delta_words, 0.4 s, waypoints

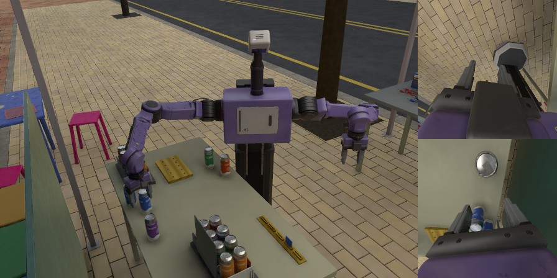R -336 893 1092, 0 100 1, -75 0 -66, 72. L 569 830 1212, 0 100 0, -99 0 13, 53. Base. Camera 1057, -3 49 87, 100 6 0

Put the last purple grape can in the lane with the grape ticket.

R right 40 down 6 near 64 tipnear 1 ccw 7 L right 0 tipaway 0 B500500500
